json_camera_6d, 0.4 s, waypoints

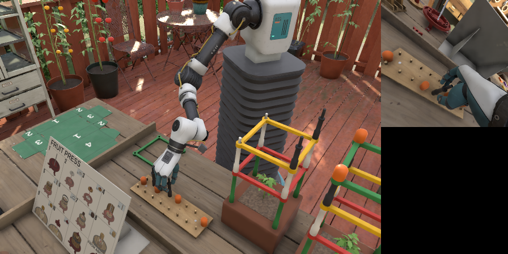R -80 215 1051, -1 81 59, -64 45 -62, 28, tips 15 26 124, 24 68 125, 7 69 125, -10 40 66, -21 39 60. Base. Camera 869, 0 -81 -59
{"arm": {"position": [-0.080, 0.215, 1.051], "rotation": [0.771, 0.381, -0.510, -0.637, 0.454, -0.624], "gripper": 0.028, "thumb": [0.015, 0.026, 0.124], "index": [0.024, 0.068, 0.125], "middle": [0.007, 0.069, 0.125], "ring": [-0.010, 0.040, 0.066], "little": [-0.021, 0.039, 0.060]}, "base": [0.000, 0.000, 0.000]}

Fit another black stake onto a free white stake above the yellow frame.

{"arm": {"position": [-0.080, 0.216, 1.049], "rotation": [0.771, 0.381, -0.510, -0.637, 0.454, -0.624], "gripper": 0.013, "thumb": [0.015, 0.033, 0.124], "index": [0.024, 0.060, 0.125], "middle": [0.007, 0.060, 0.125], "ring": [-0.010, 0.040, 0.066], "little": [-0.021, 0.039, 0.060]}, "base": [0.000, 0.000, 0.000]}
